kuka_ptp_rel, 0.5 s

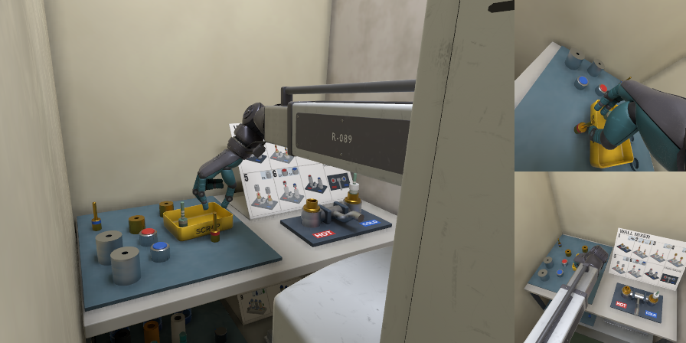R joints 0 85 99 37 -77 -80, 642 113 112, 0 0 -100, 27 96 0, 30, tips 15 25 122, 23 70 122, 6 70 122, -8 31 79, -18 32 70. Torso joints 699. Base. Camera -147 353 433, 88 -39 -28, -40 -92 2

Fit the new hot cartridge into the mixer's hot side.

PTP_REL {A1 0.02, A2 -4.02, A3 6.5, A4 0.64, A5 3.19, A6 -2.53}
GRIP(30.4)
